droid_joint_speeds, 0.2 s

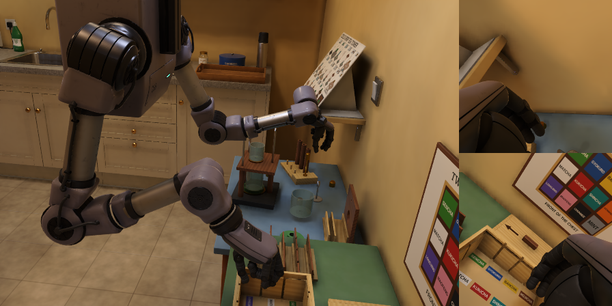R joints -20 3 139 0 -80 0, 346 -286 252, 2 -5 -100, 100 2 2, 24, tips 15 27 125, 22 66 125, 5 66 125, -11 40 66, -27 38 60. L joints 18 14 92 -12 -82 39, 547 433 252, -2 4 -100, -74 -67 -1, 26, tips 15 -26 124, 22 -67 126, 5 -67 125, -11 -40 66, -27 -38 60. Torso joints 631. Base. Camera 335 -905 792, -8 91 -40, 99 11 5

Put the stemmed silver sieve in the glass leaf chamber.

[0.00, 0.01, 0.00, 0.00, 0.00, 0.01, 0.76, 0.000, 0.000, 0.000, 0.000, 0.000, 0.000, 0.000, 0.000, 0.000, 0.000, 0.000, 0.000, 0.000, 0.000, 0.000, 0.04, 0.07, -0.71, 0.04, 0.59, 0.28, 0.73, 0.000, 0.000, 0.000, 0.000, 0.000, 0.000, 0.000, 0.000, 0.000, 0.000, 0.000, 0.000, 0.000, 0.000, 0.000, 0.000, 0.000, 0.000, 0.00]
